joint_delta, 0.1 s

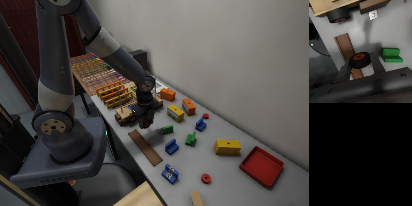R joints -13 26 115 0 39 -104, 370 71 86, -1 -1 -100, 89 46 -1, 46. Torso joints 457. Base. Camera 337 -426 594, 12 78 -62, 99 -16 -2

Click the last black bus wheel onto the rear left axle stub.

R450527421503548548491 B500500500
